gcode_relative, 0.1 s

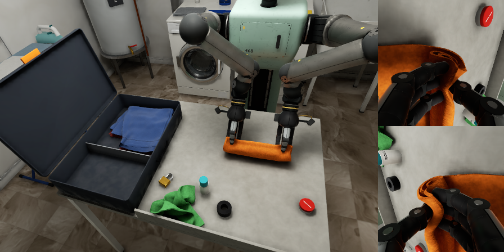R 463 -57 81, 62 0 -78, -78 -1 -62, 7, tips 0 -18 145, 23 -2 144, 0 7 146, -23 -1 144. L 457 149 82, 63 0 -78, 78 0 63, 6, tips 0 16 145, 23 1 145, 0 -8 146, -23 0 145. Base. Camera 1142 62 853, -65 -30 -70, -32 94 -10

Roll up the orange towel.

T1 G91 G1 X5.7 Y-0.2 Z0.6 A0.1 B-1.0 C0.0 S0.0
T2 G91 G1 X6.3 Y0.8 Z0.7 A0.0 B-1.0 C0.5 S0.0
